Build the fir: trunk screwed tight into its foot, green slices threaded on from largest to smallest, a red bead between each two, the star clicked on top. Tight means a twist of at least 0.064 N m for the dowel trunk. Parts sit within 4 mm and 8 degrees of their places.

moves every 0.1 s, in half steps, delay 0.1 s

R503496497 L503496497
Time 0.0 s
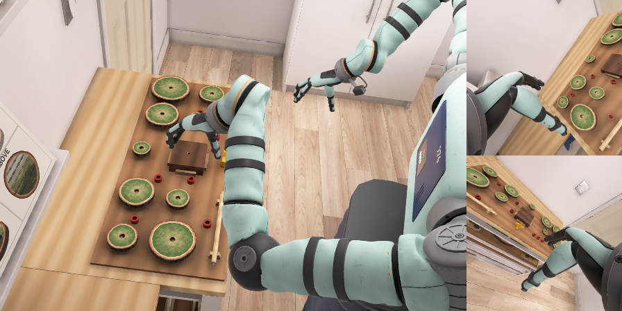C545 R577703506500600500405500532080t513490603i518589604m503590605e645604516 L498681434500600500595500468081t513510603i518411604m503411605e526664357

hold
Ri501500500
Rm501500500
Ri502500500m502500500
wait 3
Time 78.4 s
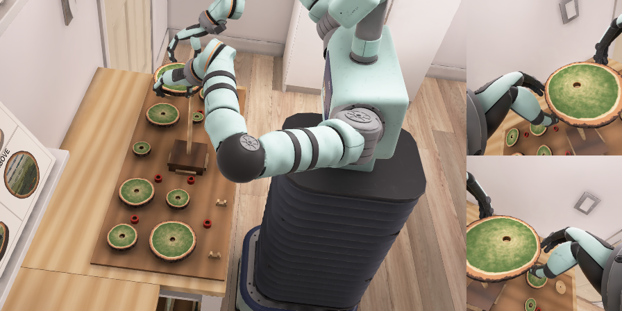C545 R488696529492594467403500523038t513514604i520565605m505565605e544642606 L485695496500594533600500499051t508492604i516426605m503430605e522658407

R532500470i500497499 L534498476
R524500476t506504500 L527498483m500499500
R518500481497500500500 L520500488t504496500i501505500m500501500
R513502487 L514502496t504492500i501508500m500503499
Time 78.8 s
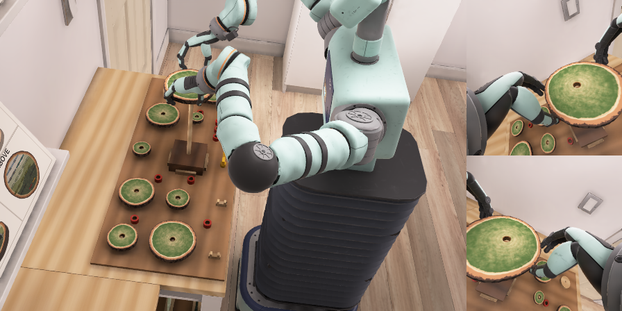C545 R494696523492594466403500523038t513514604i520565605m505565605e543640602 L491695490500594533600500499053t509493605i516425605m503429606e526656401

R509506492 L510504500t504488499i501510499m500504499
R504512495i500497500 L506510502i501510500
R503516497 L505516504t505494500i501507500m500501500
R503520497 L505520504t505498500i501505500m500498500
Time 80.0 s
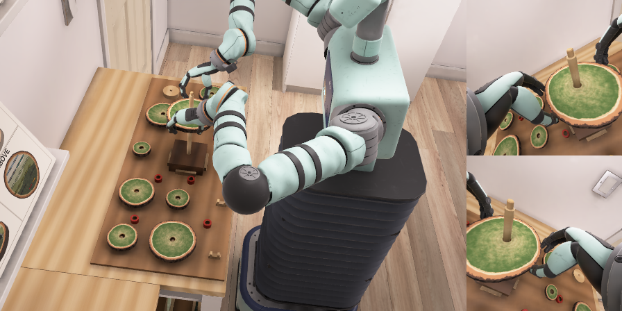C545 R496722521493594465403501522038t513514604i520565605m505565605e534655600 L493721488501595533600500499051t508492604i516426606m503429605e524672399

R503590497 L505588504t505493500i501507500m500502500
R503590497 L505588504t505489499i501509499m500504499
R503584497 L506584505t505493500i501507500m500502499
R503570497i501497500e490556487 L506570505t504496500i502505500m500500499e502548510
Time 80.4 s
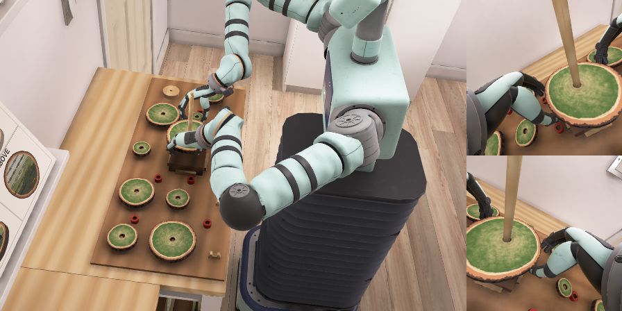C545 R496742521493594465403501522038t513514605i520565605m505565605e530670598 L493741488501595533600499499049t508490604i516427605m503431605e524686400

R504554495t507504500 L505554504t505499500i502504500m500498500
R503534497 L505534504t505501500i502503500
R503516497i501496500 L503516505
R503506497 Lt504501501m500499501
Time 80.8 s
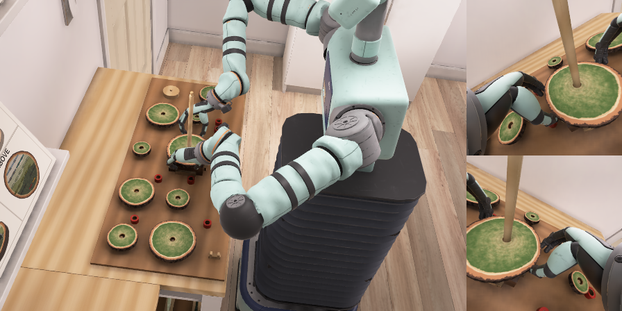C545 R496754521493593465403501522038t513514605i520565606m505565605e529680597 L493754488501594533600500499049t508491604i516426605m503431605e525695401

Lt504501501i501502501
Ri500496499 Lm500499500
Lt504501500
R503498497t506502500i500498499m500502500 L503496503i501502500
R503498503 L504496498t504501500m500499500
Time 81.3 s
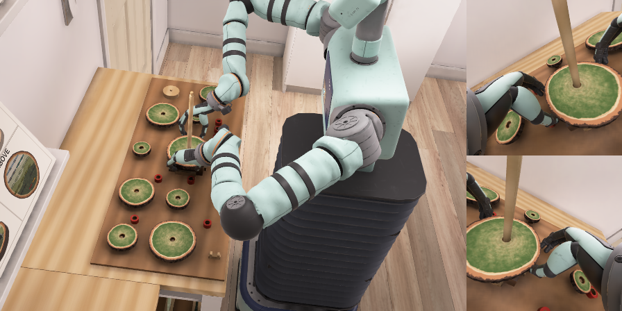C545 R496755521492593465403500523038t513514605i520565605m505565605e529681597 L493755488501594533600500499052t508492604i516426606m503430605e525695402

R504496508t506501500i500499500 L503496493t504502500i501501499m500498500
R508490519 L502488478i501501500m500497500
R511482534i500502500 L499480466500502500500i501500500
R512478556500496500500t497498500i500502500e531466548 L495470455501510498500
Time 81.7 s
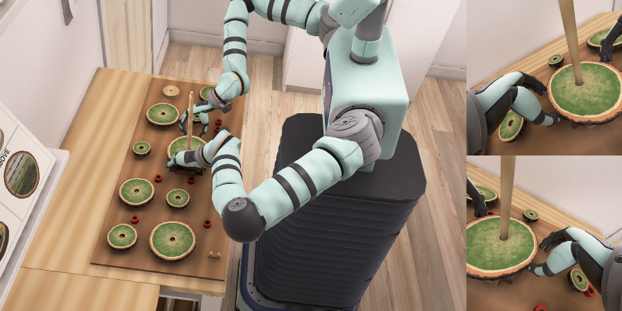C545 R497755524492593465403500522037t518515605i520564605m505567605e531680599 L493754486501594533600500499054t512494604i517427605m503428605e527694399

R514478575500488500500t495498500i500502500 L489462450503518500500
R514488591500480500500t495498500 L485462457506528499500
R512498600500474500500 L482466468507534498500
R509506597500474500500t498499500 L480468474507534498500
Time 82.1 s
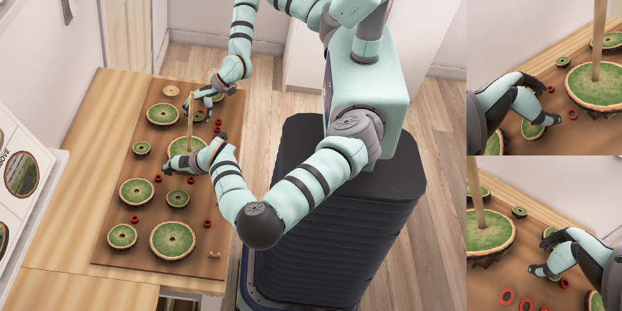C545 R499751539495593464401500514040t515513605i520566605m505567605e542673614 L491747476506594535599499485055t512494604i517427605m503427605e533684389

R508514586500476500500e557480541 L479472478507530498500
R506522553500484500500 L484478482506524499500
R502528522 L488482486504516501500
R502520504
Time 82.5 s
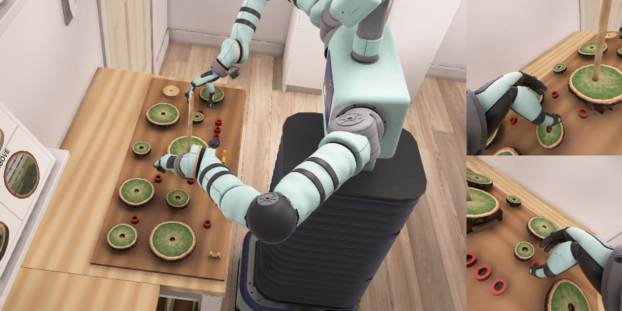C545 R501755557501593464400500497041t513513605i520566605m505567605e554669624 L487742471515592537593499463055t512494604i517427605m503427605e536674386

R501504498500500500500 L500494497500502500500
L503496500
R503496500
hold
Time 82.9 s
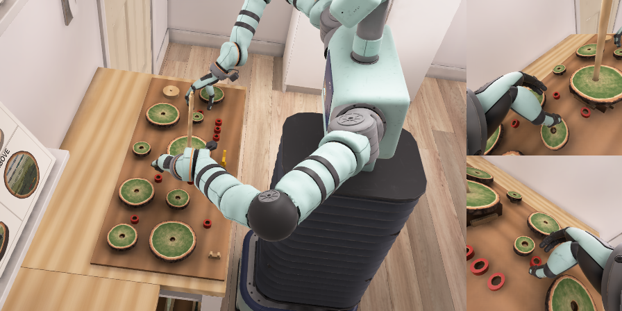C545 R501758557501593464400500496041t513513605i520566605m505567605e554672624 L486741470516591537592500460055t512494604i517427605m503427605e536672386

hold
R502498501 L503498503
hold
L502498501
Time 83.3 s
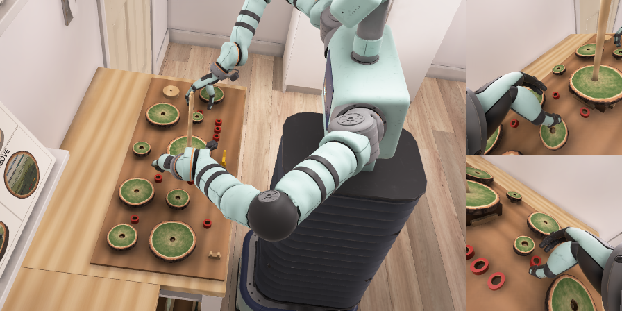C545 R501758558501593464400500496041t513513605i520566605m505567605e554672624 L486741470516591537592500460055t512494604i517427605m503427605e536672386

L502498501
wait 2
R502514501t500506500i500494500m500495500 L505498491500496500500t500494500i500505500m500505500
R502528501t500511500i500490500m500489500 L505500481500494500500
R501522498t500504499i500498500m500499500 L504500480500494500500t500494500i500505500m500505500
